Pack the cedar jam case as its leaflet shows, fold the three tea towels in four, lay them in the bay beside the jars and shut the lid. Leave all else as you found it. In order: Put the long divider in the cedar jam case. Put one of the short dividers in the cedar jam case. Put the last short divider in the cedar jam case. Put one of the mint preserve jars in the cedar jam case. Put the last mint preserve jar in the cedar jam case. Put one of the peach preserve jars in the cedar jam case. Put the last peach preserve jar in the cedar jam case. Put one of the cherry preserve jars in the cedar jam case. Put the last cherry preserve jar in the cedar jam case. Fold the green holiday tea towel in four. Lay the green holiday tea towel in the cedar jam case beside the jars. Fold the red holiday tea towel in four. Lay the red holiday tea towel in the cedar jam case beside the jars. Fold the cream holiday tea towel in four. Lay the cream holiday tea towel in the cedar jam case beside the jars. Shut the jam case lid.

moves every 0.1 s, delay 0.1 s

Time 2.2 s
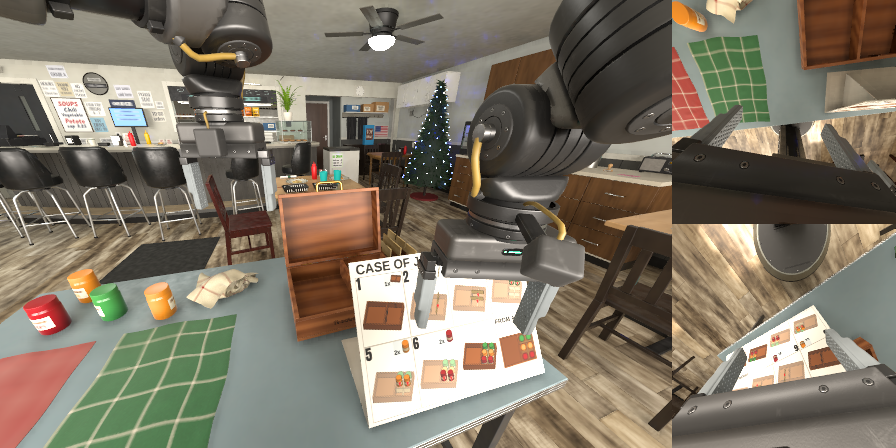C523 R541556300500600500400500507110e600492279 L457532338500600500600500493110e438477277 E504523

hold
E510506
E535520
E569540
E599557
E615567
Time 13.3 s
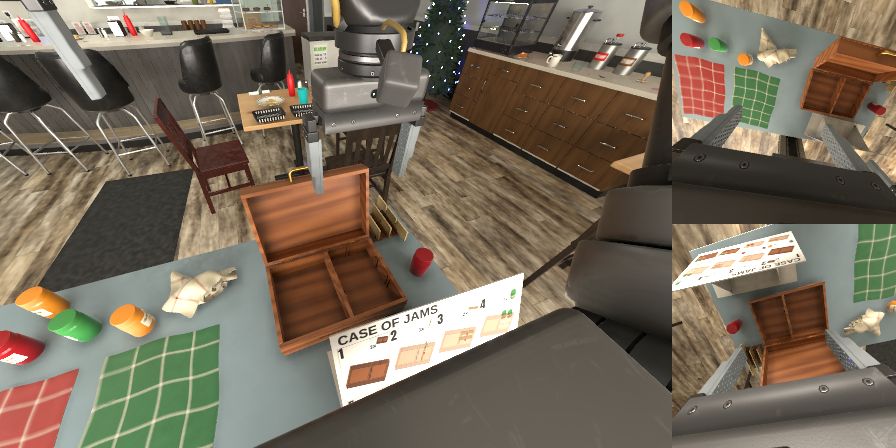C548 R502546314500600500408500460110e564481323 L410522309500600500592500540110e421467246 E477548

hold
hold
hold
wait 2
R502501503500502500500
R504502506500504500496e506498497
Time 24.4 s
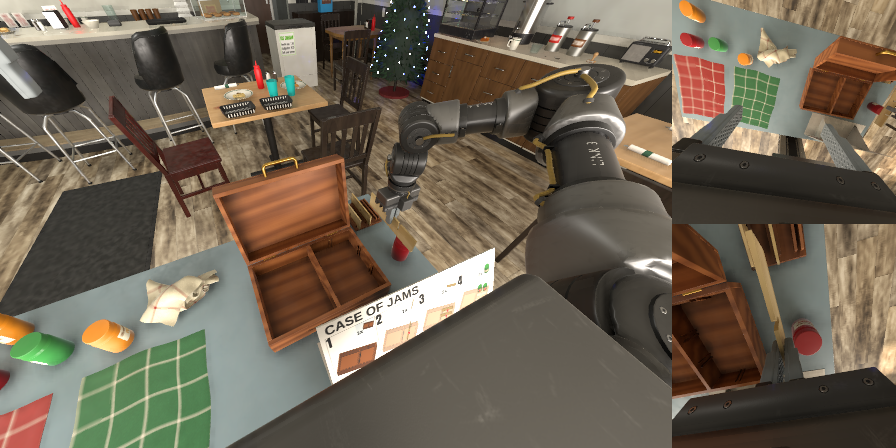C548 R537629361500600501589500545004e592538349 L407521305500600500590500544110e420467243 E474549

R464506471e467499512
R464506474e465500512
R465507476e464501511
R467508479
R468509481
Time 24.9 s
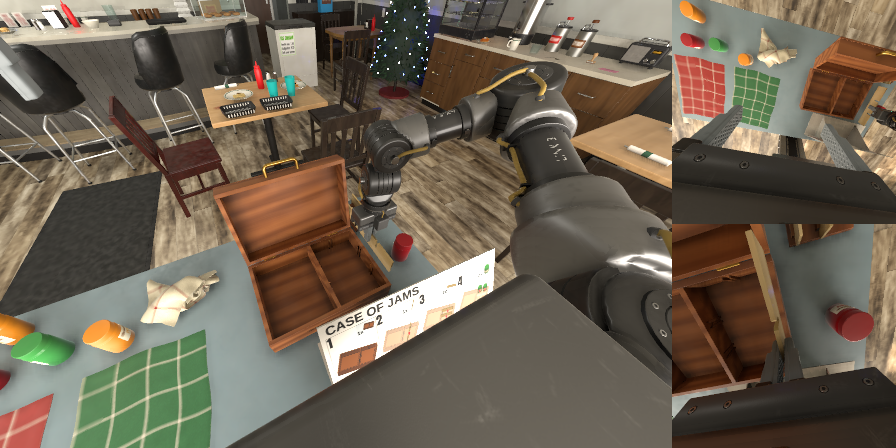C548 R520632348500600500589500545004e575539354 L407522305500600500590500544110e419467243 E474549

R470509485
R473510487
R479512489
R484513492
R492513496
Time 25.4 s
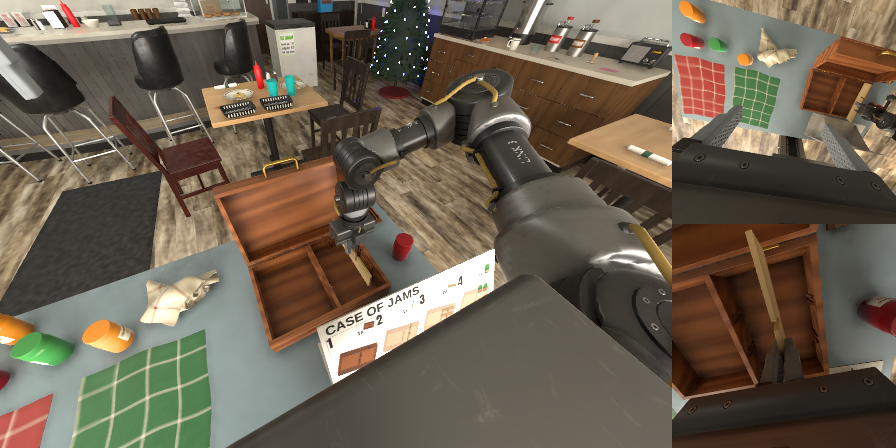C548 R508638342500600500589500545004e561543356 L407521305500600500590500544110e420467243 E474549

R497512498
R500510499
R500506500
hold
R499501500
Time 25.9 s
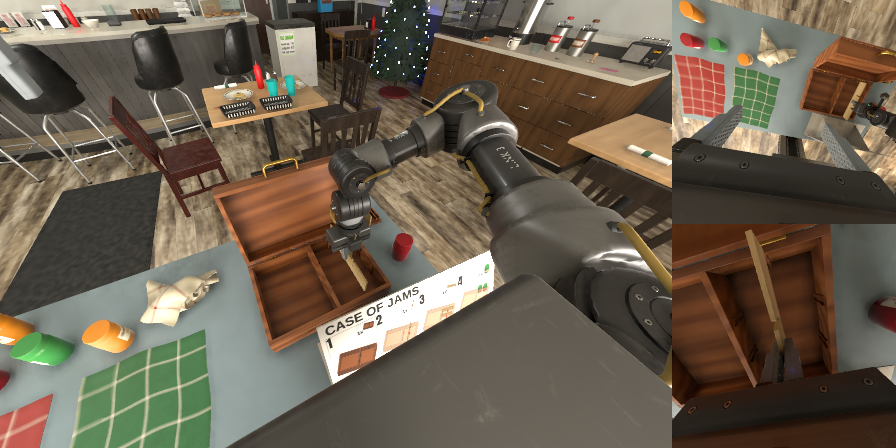C548 R507642342500600500589500545004e559546357 L407521305500600500590500544110e419467242 E474549

hold
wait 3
R500500499
R500501498
R499502498
R499503498
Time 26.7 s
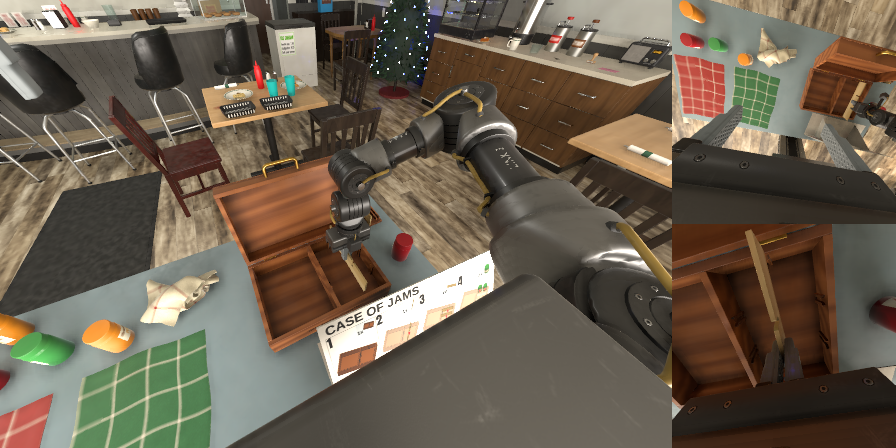C548 R507643341500600500589500545004e559547357 L407521305500600500590500544110e420467243 E474549

R499504499
R499505499
R500505500
R500506500
R500506500
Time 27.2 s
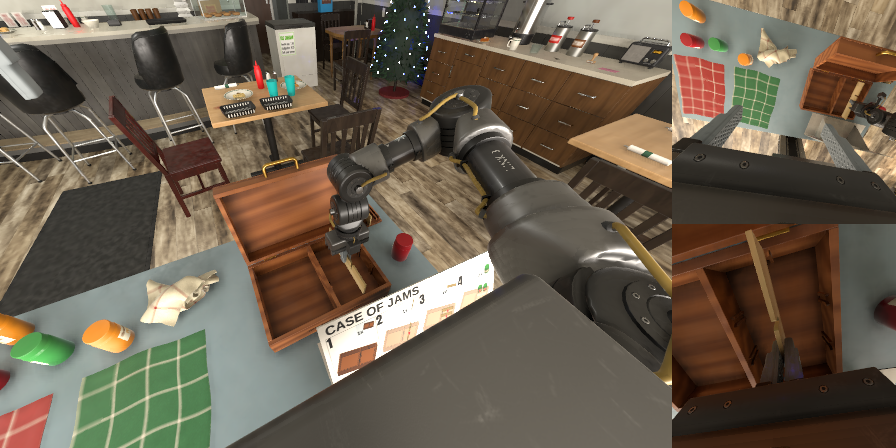C548 R506645341500600500589500545004e558549357 L407521305500600500590500544110e420467243 E474549

R500506499e497501500
R500505500
R500505500
R500506500
R500506500
